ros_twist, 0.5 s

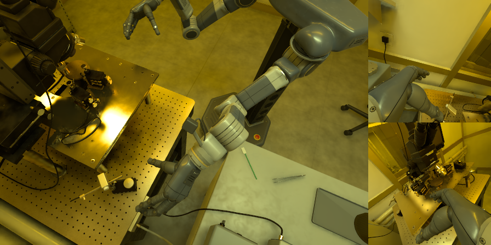R 570 -114 1098, 19 84 -51, 97 -24 -4, 96, tips 15 -12 123, 21 106 124, 4 106 125, -13 107 122, -28 104 102. L 700 447 1128, 75 -34 -57, -45 -89 -5, 96, tips 15 12 123, 21 -106 124, 4 -106 125, -13 -107 122, -28 -104 102. Camera 659 576 1665, -17 -43 -89, -94 34 2

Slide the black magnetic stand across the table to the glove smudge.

right_twist: {linear: {x: 0.000, y: -0.001, z: 0.000}, angular: {x: 0.00, y: 0.00, z: 0.00}}
right_gripper: {position: 0.096}
right_thumb: {thumb_x: 0.000, thumb_y: 0.000, thumb_z: 0.000}
right_index: {index_x: 0.000, index_y: 0.000, index_z: 0.000}
right_middle: {middle_x: 0.000, middle_y: 0.000, middle_z: 0.000}
right_ring: {ring_x: 0.000, ring_y: 0.000, ring_z: 0.000}
right_little: {little_x: 0.000, little_y: 0.000, little_z: 0.000}
left_twist: {linear: {x: 0.091, y: -0.122, z: -0.135}, angular: {x: 0.10, y: 0.24, z: -0.16}}
left_gripper: {position: 0.096}
left_thumb: {thumb_x: 0.000, thumb_y: 0.000, thumb_z: 0.000}
left_index: {index_x: 0.000, index_y: 0.000, index_z: 0.000}
left_middle: {middle_x: 0.000, middle_y: 0.000, middle_z: 0.000}
left_ring: {ring_x: 0.000, ring_y: 0.000, ring_z: 0.000}
left_little: {little_x: 0.000, little_y: 0.000, little_z: 0.000}
